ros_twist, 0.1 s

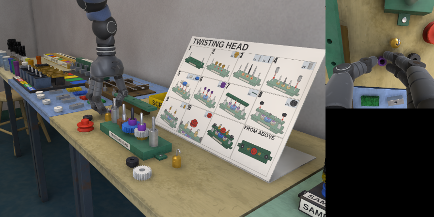R 618 254 25, 1 -1 -100, -99 -14 -1, 15, tips 0 -16 176, 15 17 178, -15 26 177. Base. Camera 316 -657 334, 46 83 -31, 88 -48 0

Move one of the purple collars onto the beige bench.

twist: {linear: {x: 0.000, y: 0.000, z: 0.000}, angular: {x: 0.00, y: 0.00, z: 0.00}}
gripper: {position: 0.022}
thumb: {thumb_x: 0.000, thumb_y: -0.014, thumb_z: 0.000}
index: {index_x: 0.000, index_y: 0.015, index_z: 0.000}
middle: {middle_x: 0.000, middle_y: 0.000, middle_z: 0.000}
cmd_vel: {linear: {x: 0.000, y: 0.000}, angular: {z: 0.00}}
